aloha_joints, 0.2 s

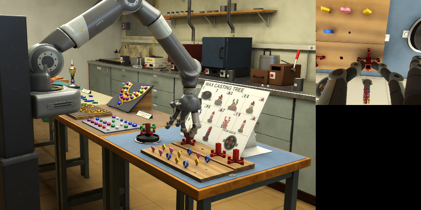R joints 18 49 -4 92 -8 46 -113, 618 -216 53, 0 0 -100, 21 98 0, 13, tips 0 -20 176, 30 120 161, 0 17 178, -30 122 158. Torso joints 832. Base. Camera -616 -1223 480, 71 68 -19, 70 -72 1
[0.323, 0.854, -0.062, 1.599, -0.141, 0.800, -1.979, 0.09, 0.000, -0.020, 0.176, 0.030, 0.120, 0.161, 0.000, 0.017, 0.178, -0.030, 0.122, 0.158, 0.832, 0.000, 0.000, 0.000]

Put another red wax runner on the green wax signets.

[0.323, 0.855, -0.062, 1.599, -0.141, 0.800, -1.980, 0.00, 0.000, -0.019, 0.175, 0.030, 0.123, 0.158, 0.000, 0.013, 0.176, -0.030, 0.122, 0.159, 0.832, 0.000, 0.000, 0.000]
